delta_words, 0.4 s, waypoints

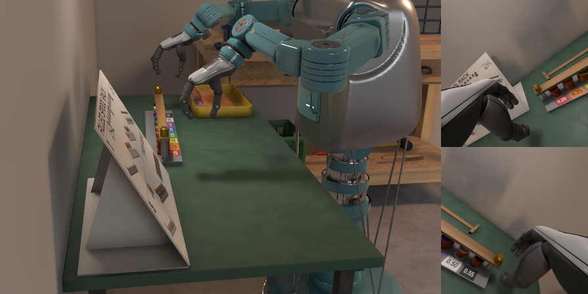R -160 388 1784, -13 99 -2, -99 -13 1, 47, tips 15 15 125, 22 78 126, 4 77 126. L -37 384 1312, -6 100 -2, 92 6 38, 47, tips 15 -16 125, 21 -78 125, 5 -78 126. Base. Camera 535, 1 34 94, 100 -3 0

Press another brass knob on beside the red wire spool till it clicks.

R right 52 up 9 away 19 tipaway 1 cw 2 tipright 5 open 1t500500500i500500500m500500500 L open 1t500500500i500500500 B500500500
